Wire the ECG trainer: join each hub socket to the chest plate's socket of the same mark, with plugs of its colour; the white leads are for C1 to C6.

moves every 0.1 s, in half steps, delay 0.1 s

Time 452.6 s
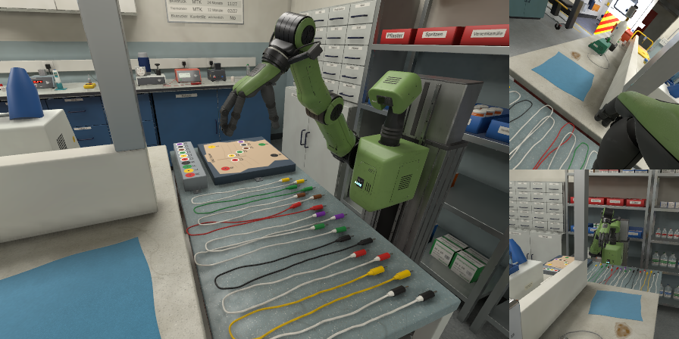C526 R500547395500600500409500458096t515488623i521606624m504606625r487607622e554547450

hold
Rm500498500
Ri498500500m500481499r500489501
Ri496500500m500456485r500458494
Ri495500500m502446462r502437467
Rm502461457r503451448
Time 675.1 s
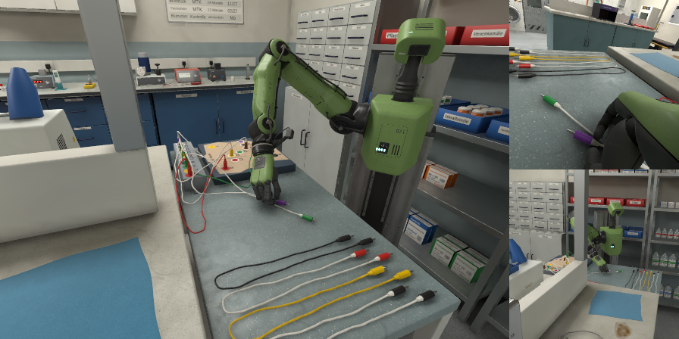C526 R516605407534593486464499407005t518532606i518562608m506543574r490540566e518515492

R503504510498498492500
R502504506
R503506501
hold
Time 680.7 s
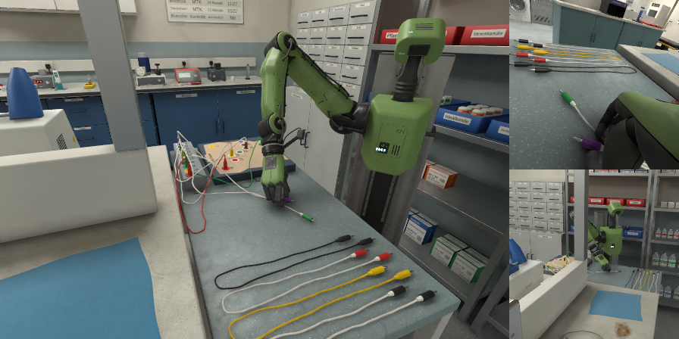C526 R523606408529595493468503405011t517528606i517566608m506543574r490540566e522510487

Rt500504500i501495500
Ri501495500
Rt500502500i501495500
Rt500502500i500495500
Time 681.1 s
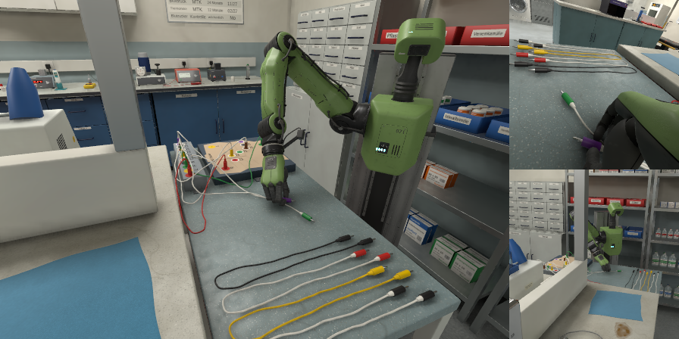C526 R523606408529595493468503405003t517533607i518560608m506543574r490540566e522510487

Rt500503500i500495500
Rt500502498i500497498
R500502500t501504497i501495497m500500498r500500498
Rt500505497i501494497m500500497r500500497
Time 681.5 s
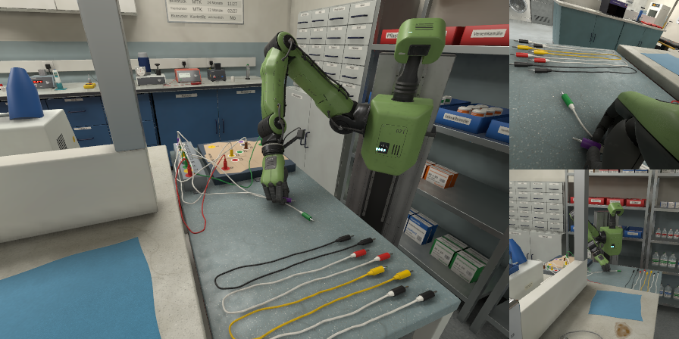C526 R523606408529595493468503405001t517534607i518556609m506543574r490540566e522510487

Rt500506498i501494497m500500497r500500497
Ri501493497m500500497r500500497
Rt501507497m500500497
Rt501508497i502492496m500500497r500500497
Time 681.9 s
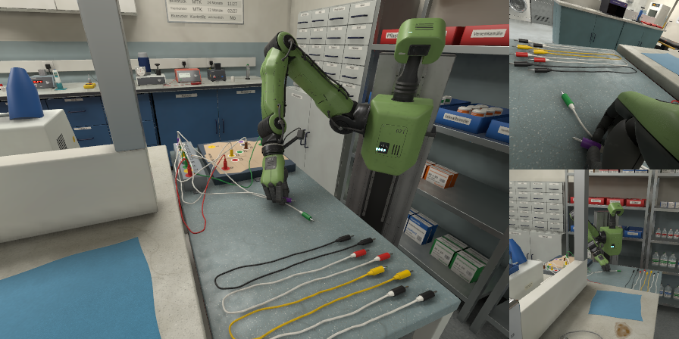C526 R523606408529595493468503405000t518534606i519556608m507544570r490540562e522510487

Rt501509496i502491495m500500497
Rm500500497r500501497
Rm500500497
Rt500507497i501492496m500500497r500501498
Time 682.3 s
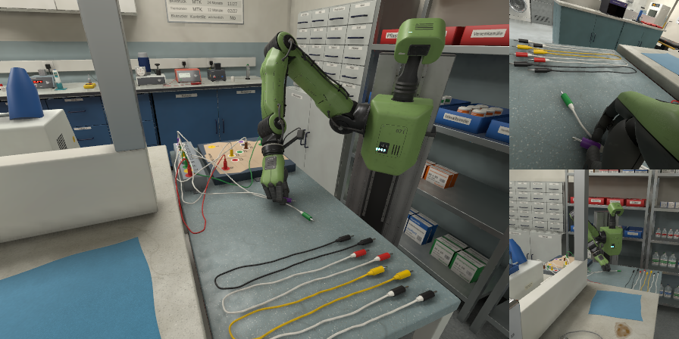C526 R523606408529595493468503405000t518534606i519556608m507544566r490541559e522510487

Rt500509496i501491495m500501498r500501498
R501494504499496498500t501511494i502489493
R502484506499492492500t501513493i502488492m500501499r500501499
R502482514498486486500t500510495i502490494r500501499
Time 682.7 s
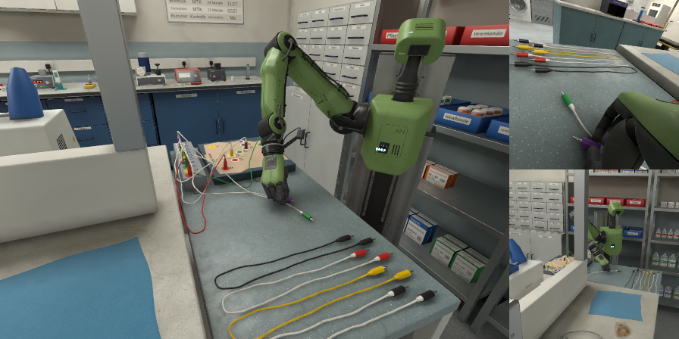C526 R523605408530595493469503405001t518535606i518556608m507544564r490542557e522510487

R504490524496482482500t500507497i501493496
R504506524497484484500
R503518516
R504518507
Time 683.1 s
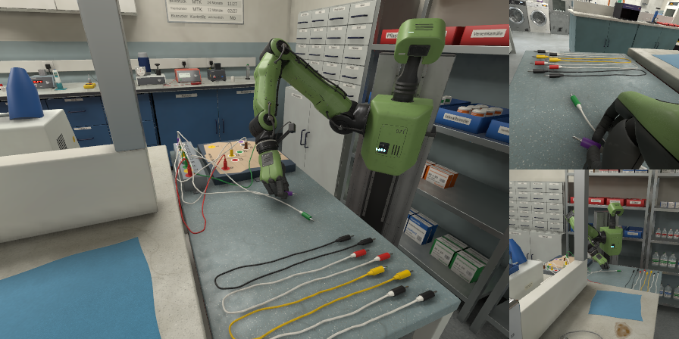C526 R524603412541591495480503402001t518535606i518556608m507545563r490543556e518515495

R503506503500500500500
hold
hold
hold
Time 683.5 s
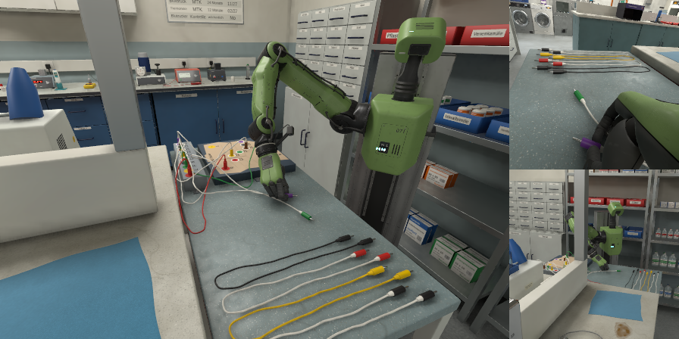C526 R525606413542591495481504402001t518535606i518556608m507545563r490543556e516517496

Rt500503498i501497498
Rt500499500i500501500
Rt500498500i500502500
Rt500497501i499503500
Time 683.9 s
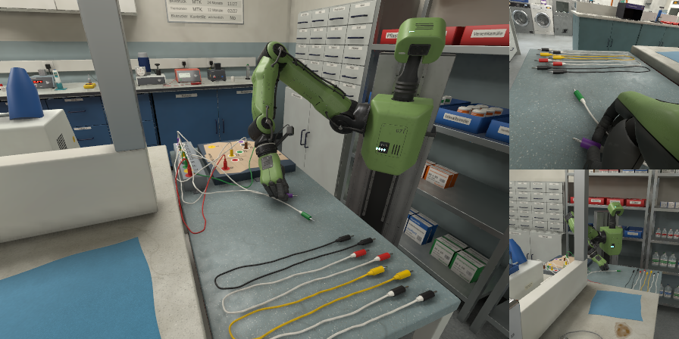C526 R525606413542591495481504402001t518534606i519556608m507545563r490543556e517517496

Rt500496500i499504500
Rt500493501i499509500m500499504r500499503
R500500500t500496500m500498507r500498506
Ri500504499m500498507r500497507
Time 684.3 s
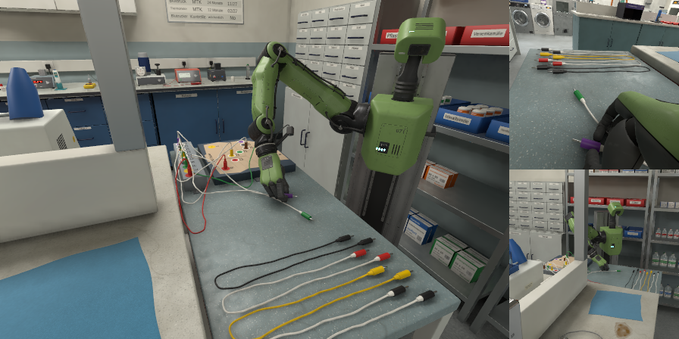C526 R525606413542591495481504402009t518529607i518562608m507545564r490543556e516517496

Rt500501499m500500506r500499506
Rm500501504r500500504
R498490501499498498500m500501503
R497476499499496496500
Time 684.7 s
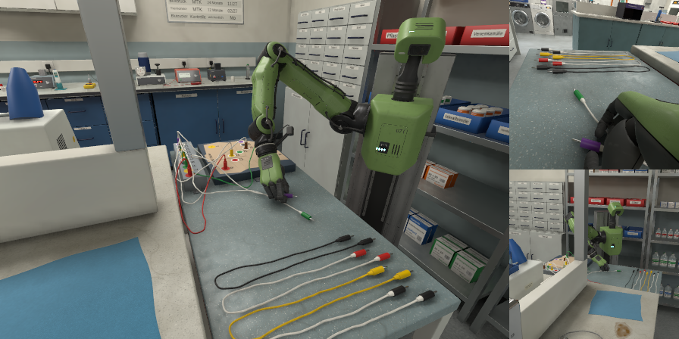C526 R525606413542591495481504402012t518528606i518566608m507543572r490540564e516517496

R487466500501494496500r500500501
R477464501501494496500
R469472502501496496500
R465484503499498496500
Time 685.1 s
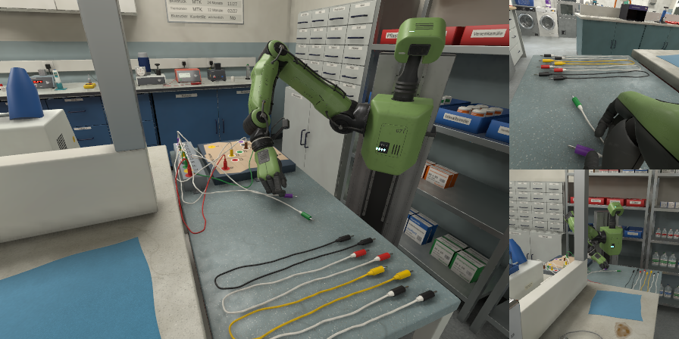C526 R522600413544590497484504401012t518528606i518566608m507544574r490541566e517516497

R473494502
hold
hold
hold
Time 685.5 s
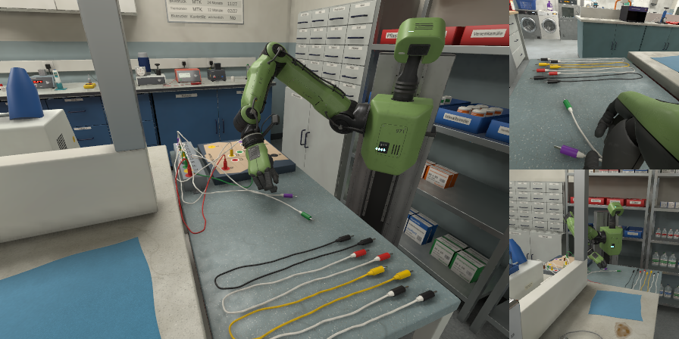C526 R517598414546589497485504401012t518528606i518566608m507544574r490541566e516517498

Rt500501500i500499500
Rt500502500i500498500
Rt500501500i500499500
Rt500502499i500498499
Rt500507497i501493497m500500498r500500498
Rt500502500i500498500m500500501r500499500
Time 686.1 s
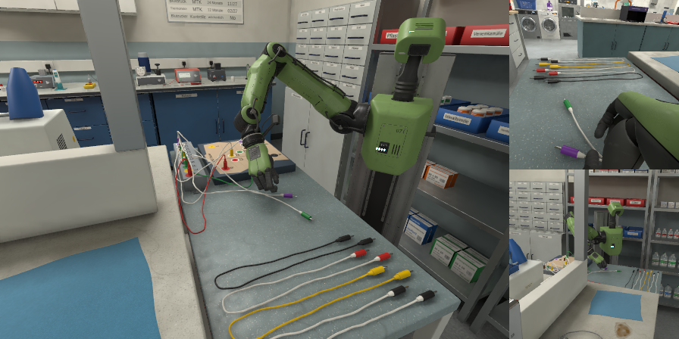C526 R517598414546589497485504401009t518530606i518564607m507544574r490541566e516517498

Rt500503499i500497499m499500500r500500499
Rt500497502i500502502r500500501
Rt500500501i500498500
Rt500499501i500501501m500500501
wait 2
